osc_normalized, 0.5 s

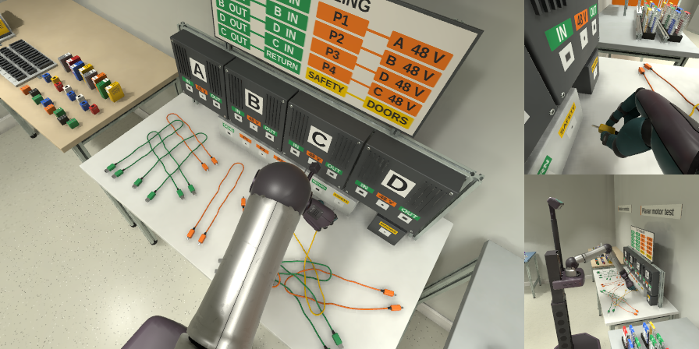R 667 39 868, 53 -9 -84, -17 -99 0, 2, tips 17 35 124, 16 58 126, 6 45 63, -10 43 56, -22 42 51. Base. Camera 157 -41 1760, 46 32 -83, 60 -80 3

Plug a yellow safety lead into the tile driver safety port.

[0.058, -0.003, -0.050, 0.000, 0.000, 0.000, 0.99, 0.000, 0.000, 0.000, 0.000, 0.000, 0.000, 0.000, 0.000, 0.000, 0.000, 0.000, 0.000, 0.000, 0.000, 0.000, 0.000, 0.000, 0.000]
